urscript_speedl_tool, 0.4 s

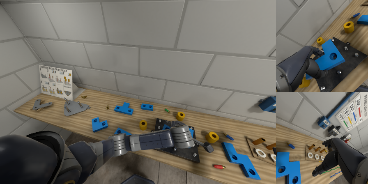R 649 484 117, 30 94 15, 68 -32 66, 96, tips 15 -12 123, 21 106 124, 4 106 125, -13 107 122, -28 104 102. L 230 551 233, 1 100 -1, -51 -1 -86, 47, tips 13 -16 124, 23 -78 125, 6 -78 126, -10 -43 56, -22 -41 51. Base. Head 17 42. Camera 685, 0 67 75, 100 0 0

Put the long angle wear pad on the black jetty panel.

speedl(in_tool([0.000, 0.000, 0.000, 0.00, 0.00, 0.00]), a=5) # right
rq_move(0) # right
set_thumb([0.000, 0.000, 0.000]) # right
set_index([0.000, 0.000, 0.000]) # right
set_middle([0.000, 0.000, 0.000]) # right
set_ring([0.000, 0.000, 0.000]) # right
set_little([0.000, 0.000, 0.000]) # right
speedl(in_tool([-0.059, 0.011, 0.007, 0.00, 0.02, 0.72]), a=5) # left
rq_move(168) # left
set_thumb([0.004, 0.002, 0.000]) # left
set_index([0.000, 0.000, 0.000]) # left
set_middle([0.000, 0.000, 0.000]) # left
set_ring([0.000, 0.000, 0.000]) # left
set_little([0.000, 0.000, 0.000]) # left
set_base([0.000, 0.000, 0.000])
set_head([0.00, 0.00])
